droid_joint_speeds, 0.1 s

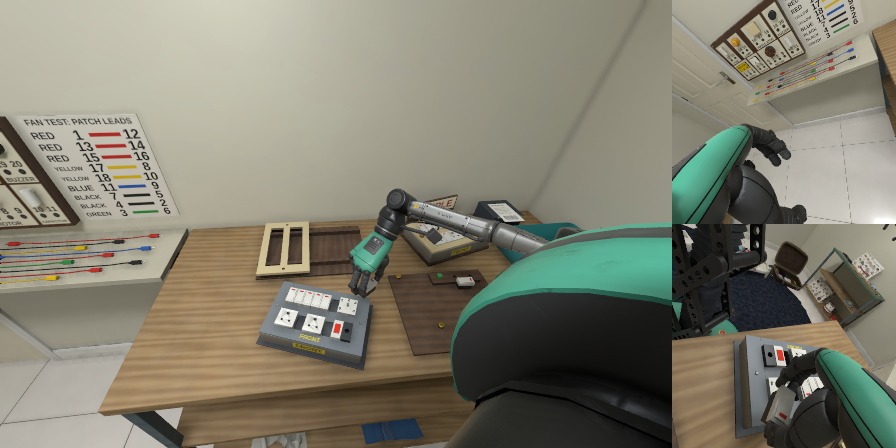R joints 18 66 -27 86 -75 83 84, 389 -369 115, 0 0 -100, -12 99 0, 41, tips 15 19 124, 24 74 125, 6 74 125, -10 43 56, -22 42 51. L joints 50 107 -44 102 102 -56 0, 424 520 378, 0 0 -100, -100 0 0, 55, tips 15 -12 124, 24 -81 126, 6 -82 125, -10 -40 66, -21 -39 60. Torso joints 412. Base. Head -35 37. Camera 93 -50 636, 64 -46 -61, -58 -82 1

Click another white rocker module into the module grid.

[0.54, -0.42, -0.31, -0.18, -0.35, 0.47, -0.26, 0.73, 0.000, 0.000, 0.000, 0.000, 0.000, 0.000, 0.000, 0.000, 0.000, 0.000, 0.000, 0.000, 0.000, 0.000, 0.000, 0.00, 0.00, 0.00, -0.01, 0.00, 0.00, 0.00, 0.43, 0.000, 0.000, 0.000, 0.000, 0.000, 0.000, 0.000, 0.000, 0.000, 0.000, 0.000, 0.000, 0.000, 0.000, 0.000, 0.000, 0.000, 0.000, 0.00, 0.00, 0.00]
